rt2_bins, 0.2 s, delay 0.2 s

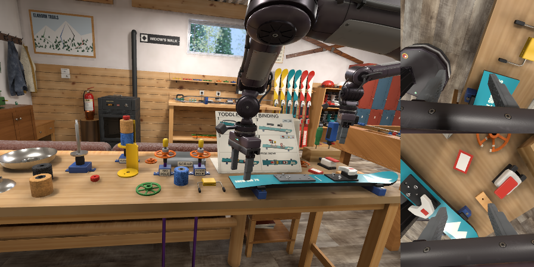R 463 -259 182, 0 1 -100, 59 -81 -1, 64. L 449 325 125, 0 0 -100, 99 -13 0, 68. Base. Camera -4 725 385, 85 -46 -24, -46 -88 6

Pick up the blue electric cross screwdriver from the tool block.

0 147 101 143 129 129 96 106 128 128 128 128 128 128 98 128 128 128
